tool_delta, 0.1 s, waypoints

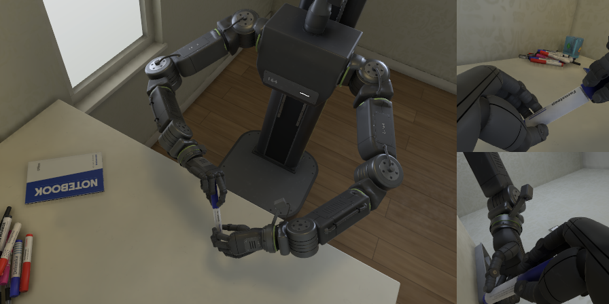R 49 756 423, 24 61 -76, 65 -68 -34, 10, tips 13 25 104, 20 44 105, 6 51 106, -8 35 48, -18 35 43. L 63 804 371, -57 60 56, 78 18 60, 12, tips 13 -31 103, 18 -54 105, 3 -56 105, -11 -49 102, -24 -51 92. Camera 898, 8 79 61, 99 -10 0

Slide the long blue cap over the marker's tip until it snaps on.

R501499507500500500497t500501500i499499499m500499500r500500500l501500500 L501499501500500500488t501486494i500508498m501506499r500500500l500499500
